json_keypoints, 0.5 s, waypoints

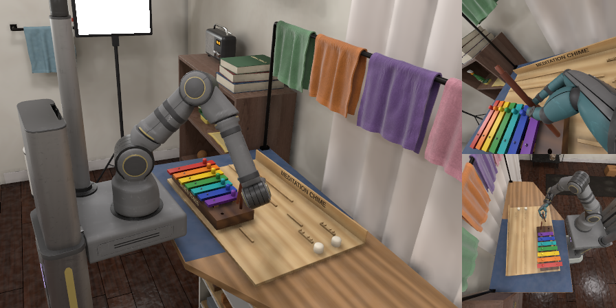R 380 -62 186, -13 95 -27, 96 5 -28, 0, tips 13 29 105, 13 47 106, 5 37 56. Base. Camera -250 -1035 838, 46 77 -44, 87 -49 4
{"arm": {"points": [396.5, -176.6, 218.9, 370.7, -62.8, 188.9, 390.2, -61.7, 183.1], "thumb": [12.6, 28.9, 104.5], "index": [13.4, 46.9, 105.9], "middle": [5.1, 36.8, 56.2]}, "base": [0.0, 0.0, 0.000]}

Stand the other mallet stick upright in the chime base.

{"arm": {"points": [362.0, -146.9, 171.8, 321.6, -34.8, 154.3, 340.9, -29.6, 154.3], "thumb": [12.7, 34.8, 103.2], "index": [14.4, 39.9, 103.6], "middle": [5.0, 36.8, 56.0]}}
